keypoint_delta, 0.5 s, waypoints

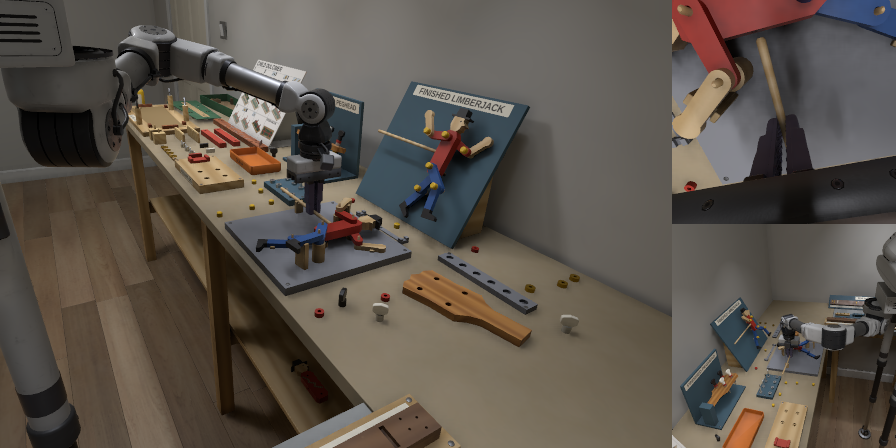R -31 387 901, 0 100 0, -84 0 -54, 6. Base. Camera 440, 2 43 90, 100 -5 0

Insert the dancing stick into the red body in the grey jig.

R507500489495500496505500502 B500500500
